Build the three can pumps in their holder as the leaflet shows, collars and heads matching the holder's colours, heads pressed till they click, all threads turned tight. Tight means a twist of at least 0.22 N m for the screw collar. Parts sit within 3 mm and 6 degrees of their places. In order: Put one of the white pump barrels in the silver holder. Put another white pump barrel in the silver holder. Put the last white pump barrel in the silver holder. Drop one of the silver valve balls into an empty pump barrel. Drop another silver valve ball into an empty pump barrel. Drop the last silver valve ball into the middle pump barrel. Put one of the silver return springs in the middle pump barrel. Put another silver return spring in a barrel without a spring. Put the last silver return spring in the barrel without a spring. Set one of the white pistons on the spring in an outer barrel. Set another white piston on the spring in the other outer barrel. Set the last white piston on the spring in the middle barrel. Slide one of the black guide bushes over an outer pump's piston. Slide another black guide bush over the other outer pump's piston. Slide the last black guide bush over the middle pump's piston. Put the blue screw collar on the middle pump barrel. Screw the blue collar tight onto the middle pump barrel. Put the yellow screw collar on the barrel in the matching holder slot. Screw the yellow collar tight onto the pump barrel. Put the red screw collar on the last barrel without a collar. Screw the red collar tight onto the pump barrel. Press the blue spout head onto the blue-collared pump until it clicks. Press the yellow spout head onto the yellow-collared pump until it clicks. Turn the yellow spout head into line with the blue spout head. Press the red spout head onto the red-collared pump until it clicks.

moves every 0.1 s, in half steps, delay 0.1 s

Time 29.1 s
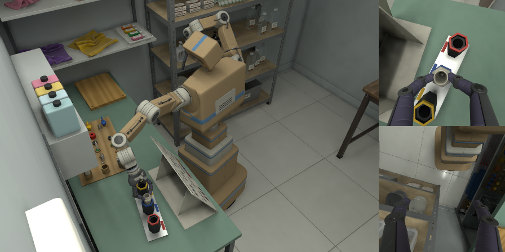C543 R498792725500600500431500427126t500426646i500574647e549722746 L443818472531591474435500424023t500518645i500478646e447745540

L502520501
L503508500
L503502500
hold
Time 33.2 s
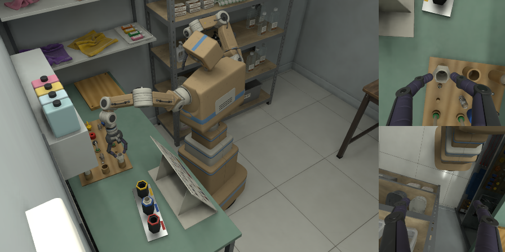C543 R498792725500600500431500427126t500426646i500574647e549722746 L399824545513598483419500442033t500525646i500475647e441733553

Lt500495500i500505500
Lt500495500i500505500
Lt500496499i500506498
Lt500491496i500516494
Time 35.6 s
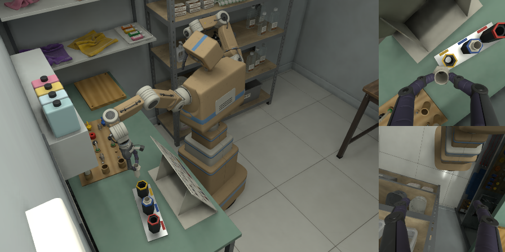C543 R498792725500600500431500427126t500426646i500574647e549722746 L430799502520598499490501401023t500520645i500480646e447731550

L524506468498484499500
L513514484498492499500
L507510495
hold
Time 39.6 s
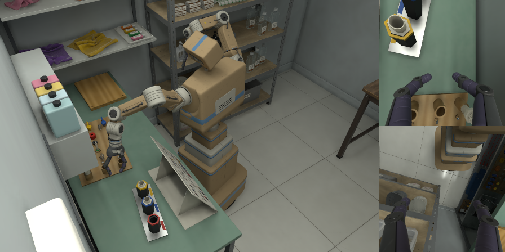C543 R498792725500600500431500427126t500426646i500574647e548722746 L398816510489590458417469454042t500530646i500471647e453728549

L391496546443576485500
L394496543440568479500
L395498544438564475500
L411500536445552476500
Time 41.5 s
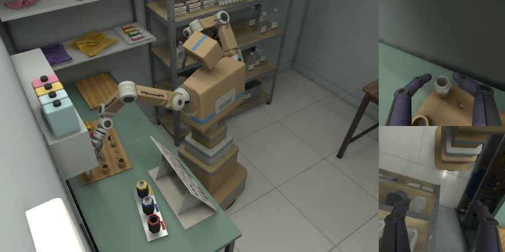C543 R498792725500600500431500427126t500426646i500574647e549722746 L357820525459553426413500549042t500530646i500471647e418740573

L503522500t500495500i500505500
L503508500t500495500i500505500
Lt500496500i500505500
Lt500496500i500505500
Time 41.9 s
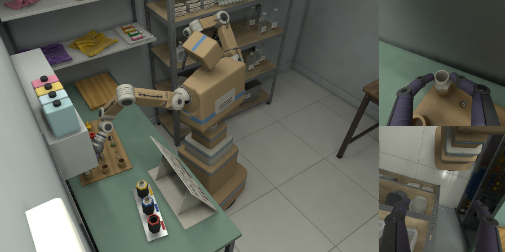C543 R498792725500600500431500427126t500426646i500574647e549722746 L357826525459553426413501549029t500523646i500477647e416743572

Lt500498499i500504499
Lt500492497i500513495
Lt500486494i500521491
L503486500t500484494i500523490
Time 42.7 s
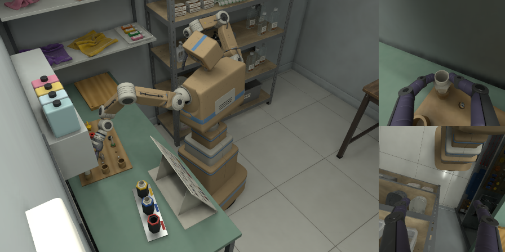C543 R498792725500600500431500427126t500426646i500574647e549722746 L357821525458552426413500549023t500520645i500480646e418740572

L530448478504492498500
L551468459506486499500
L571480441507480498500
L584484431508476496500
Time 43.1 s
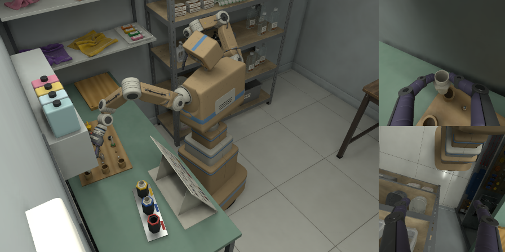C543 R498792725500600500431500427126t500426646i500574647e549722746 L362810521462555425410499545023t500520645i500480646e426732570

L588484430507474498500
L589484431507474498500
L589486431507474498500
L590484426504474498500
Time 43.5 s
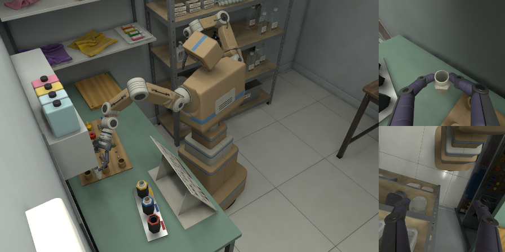C543 R498792725500600500431500427126t500426646i500574647e549722746 L380808507476559423404498528023t500520645i500480646e435728563

L588484430504474498500
L588484430501472498500
L587486431501472498500
L589486428500472497500
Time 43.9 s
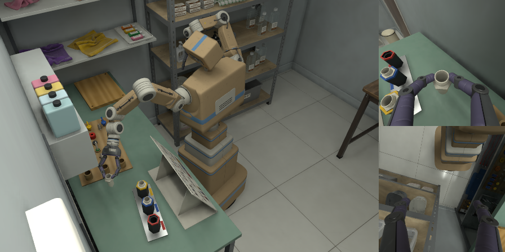C543 R498792725500600500431500427126t500426646i500574647e549722746 L399806491491562422401499510023t500520645i500480646e443726558

L589484428498474499500
L591486429497474497500
L588486430497474497500
L589486428494474498500
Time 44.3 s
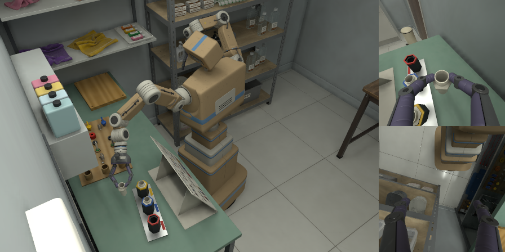C543 R498792725500600500431500427126t500426646i500574647e549722746 L417803476507562422400500491023t500520645i500480646e448726554

L589486428494474498500
L588486430493474499500
L588486430491474498500
L583488436491478498500
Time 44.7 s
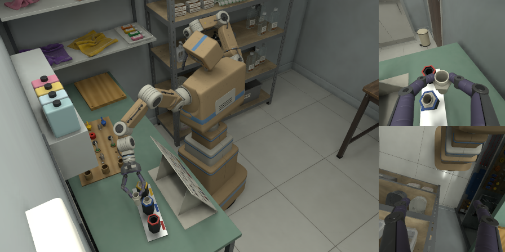C543 R498792725500600500431500427126t500426646i500574647e549722746 L436801461523559422404501472023t500520645i500480646e450730550

L572490443491480498500
L554498459491486498500
L528510479496492499500
L512514492
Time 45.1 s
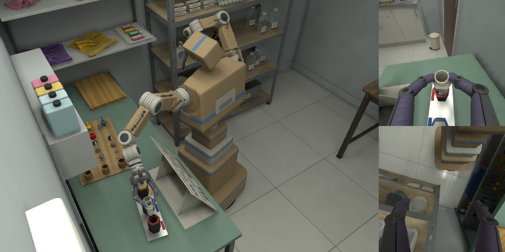C543 R498792725500600500431500427126t500426646i500574647e549722746 L450800449535554423409500459023t500520645i500480646e450735545

hold
hold
L504496501
hold
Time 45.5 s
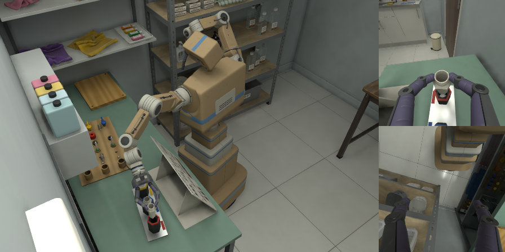C543 R498792725500600500431500427126t500426646i500574647e548722746 L452802448536554424409500458023t500520645i500480646e450737544

hold
hold
L503500500
L504504498498498499500
L504508498498496499500
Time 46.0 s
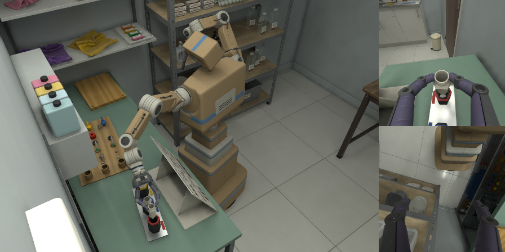C543 R498792725500600500431500427126t500426646i500574647e548722746 L452802448536554424409500457023t500520645i500480646e450737543

L504516498500496500500
L504526498
L503542500
L502554501
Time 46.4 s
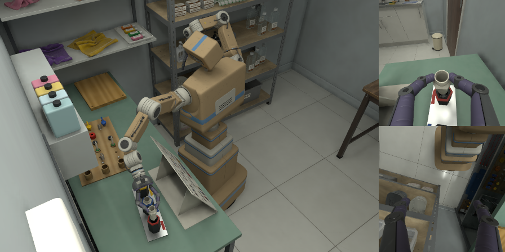C543 R498792725500600500431500427126t500426646i500574647e548722746 L452807447538553424410500455023t500520645i500480646e449741542

L503556500
L503554500
L502548501
L502536501
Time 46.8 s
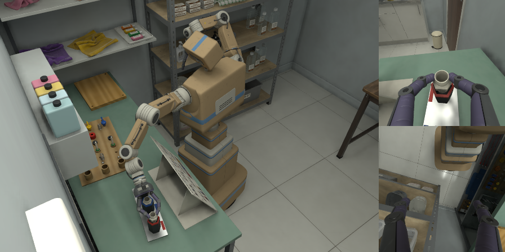C543 R498792725500600500431500427126t500426646i500574647e548722746 L452819447538553424410500455023t500520645i500480646e446747539

L502526501
L503514500
hold
hold
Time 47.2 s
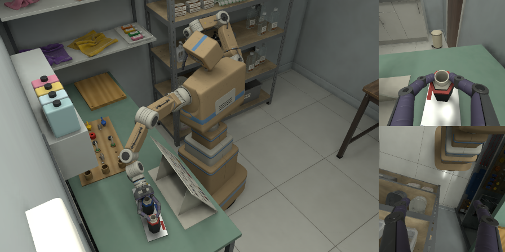C543 R498792725500600500431500427126t500426646i500574647e549722746 L452824447538553424410500456023t500520645i500480646e445752538

hold
Lt500488496i500517494
Lt500496499i500506498
Lt500501500i500499500
Lt500503500i500497500
Lt500504500i500496500
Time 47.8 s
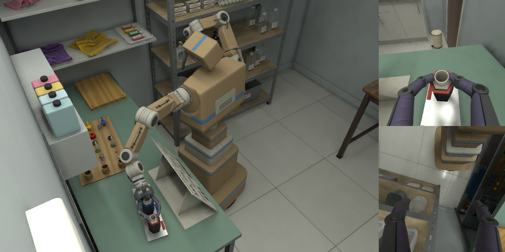C543 R498792725500600500431500427126t500426646i500574647e548722746 L452824447538553424410500456026t500521645i500479646e445752538

hold
Lt500502500
Lt500502500i500498500
hold
Lt500502500
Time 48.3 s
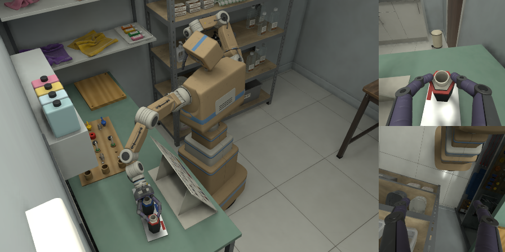C543 R498792725500600500431500427126t500426646i500574647e549722746 L452824447538553424410500456034t500526645i500475646e445752538

L503494503
L503480503
L502460504499498502500
L495434516502498504500
L485420534505498504500t500496501i500504501
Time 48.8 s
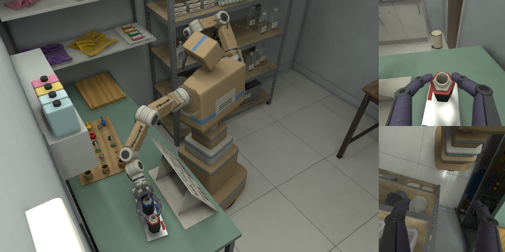C543 R498792725500600500431500427126t500426646i500574647e549722746 L452821448538553424411500455037t500527646i500474646e446749539

L469434560508498506500
L455464584511496509500t500496500i500504500
L449492595514494508500t500495499i500507498
L449510598514494508500t500498500i500501500
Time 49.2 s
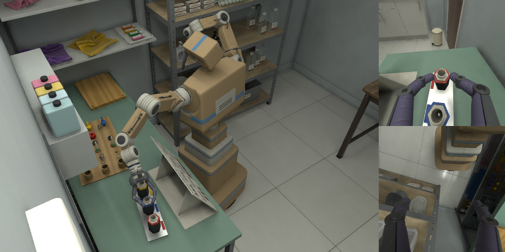C543 R498792725500600500431500427126t500426646i500574647e548722746 L446809460536558427411498454030t500524646i500477647e447736546

L449518598514494509500
L448518599514492509500
L447516601515492510500t500501500
L448516599515494510500
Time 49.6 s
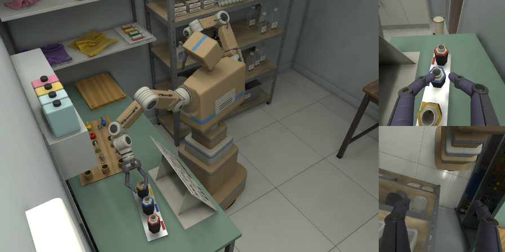C543 R498792725500600500431500427126t500426646i500574647e548722746 L434812480535567434413497450026t500522646i500479647e444732551

L450516601514492509500
L450518601514492509500
L449518598514492508500
L448518602515492510500
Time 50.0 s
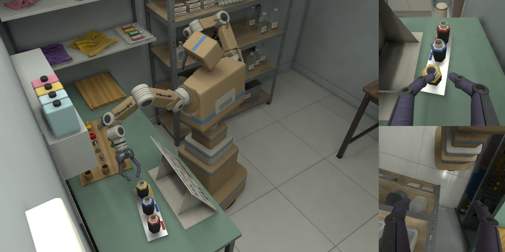C543 R498792725500600500431500427126t500426646i500574647e549722746 L424815498534573441416496447027t500522646i500478647e440731555

L448518602515492510500
L449518598515492507500
L447518601515492507500
L448518599515492510500
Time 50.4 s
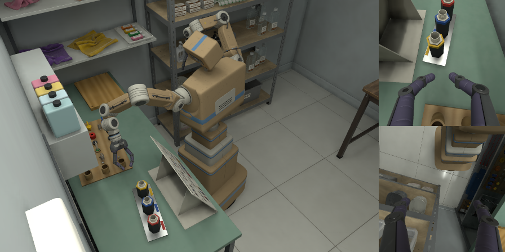C543 R498792725500600500431500427126t500426646i500574647e549722746 L411819522531581451419496442027t500522646i500478647e434733558

L450518601515492510500
L448518599517492508500
L448520599515492507500
L452526595515494507500
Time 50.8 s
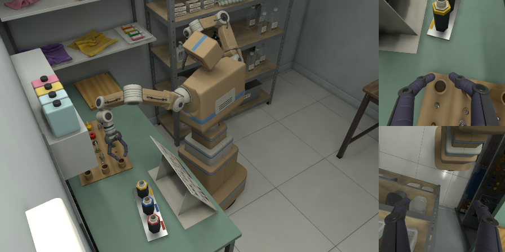C543 R498792725500600500431500427126t500426646i500574647e549722746 L400824543529587460422498438027t500522646i500478647e426736564

L464544574512494507500
L477556548509496505500
L488552524
L497536510
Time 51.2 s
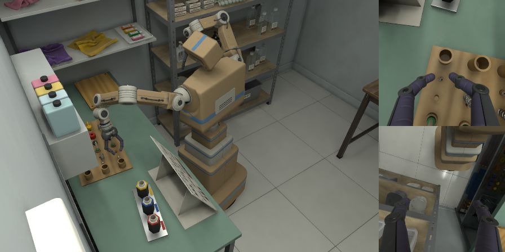C543 R498792725500600500431500427126t500426646i500574647e549722746 L392832558527591468424499435027t500522646i500478647e418742569

L502516501
hold
L503496500
hold
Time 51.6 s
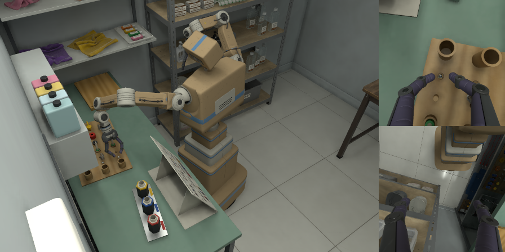C543 R498792725500600500431500427126t500426646i500574647e549722746 L391838559527591469424500434027t500522646i500478647e417745569

hold
L504506501
L505522504502498501500
L505532504t500495500i500505500
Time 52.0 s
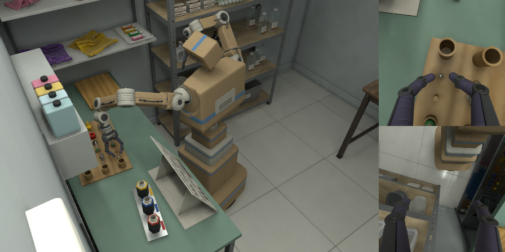C543 R498792725500600500431500427126t500426646i500574647e549722746 L391839560527591469424500434027t500522646i500478647e417745569

L503532503
L504522501t500495500i500506500
Lt500495500i500506500
Lt500495500i500506500
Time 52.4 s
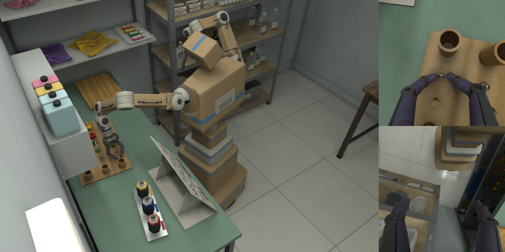C543 R498792725500600500431500427126t500426646i500574647e549722746 L391845560527591470425500434016t500517646i500484647e415749569

L503496500t500495500i500506500
Lt500499500i500502500
Lt500497498i500506497
Lt500493497i500511495
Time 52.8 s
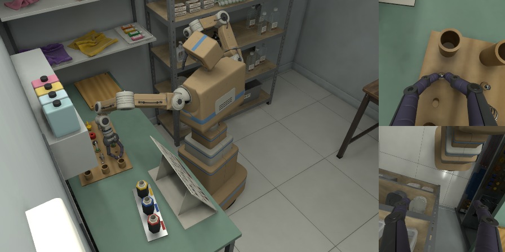C543 R498792725500600500431500427126t500426646i500574647e549722746 L391845560527592470425500434011t500514647i500486648e415750568

L503490500t500491496i500514494
L503474500t500493497i500511495
L509450492t500496498i500507497
L516424480500498500500t500497499i500506498
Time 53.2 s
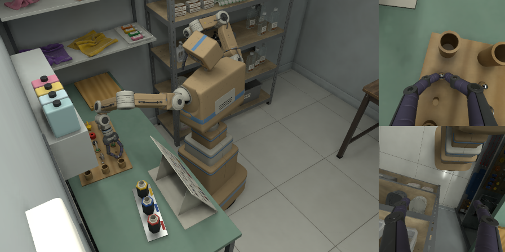C543 R498792725500600500431500427126t500426646i500574647e549722746 L391842560527592470425500434009t500513646i500488647e416748568

L530418460500494500500
L545432438500490500500t500495498
L554448420500488500500t500494498i500508497
L560462413498488499500t500493497i500510496
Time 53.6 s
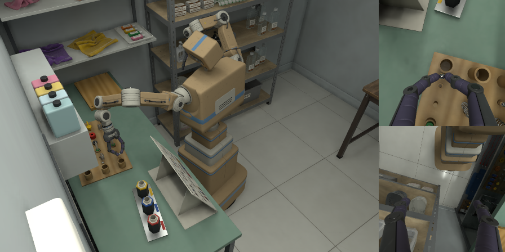C543 R498792725500600500431500427126t500426646i500574647e549722746 L398828550527592472428500430009t500513646i500487647e424740562

L562470411498488499500t500493497i500511495
L563472409498486499500t500492497i500512495
L561470408497486500500i500513495
L559470411497488500500
